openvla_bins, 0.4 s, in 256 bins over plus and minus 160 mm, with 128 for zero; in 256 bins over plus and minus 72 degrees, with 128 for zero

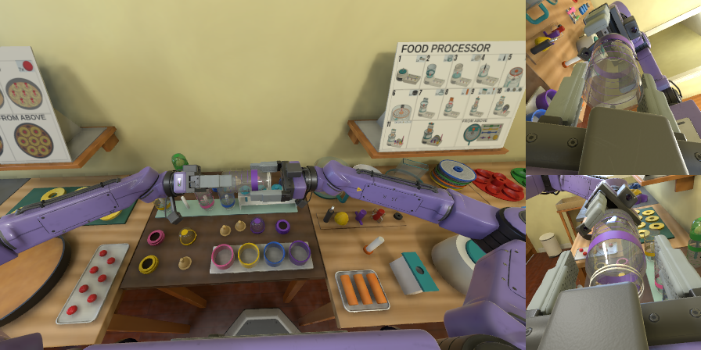R -20 16 456, -100 4 -3, -5 -74 67, 85. L -87 17 456, 100 -4 3, 3 -9 -100, 57. Base. Camera 641, 0 -68 -74

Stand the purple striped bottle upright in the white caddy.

128 128 128 128 128 128 146 128 128 128 128 128 128 144 128 128 128
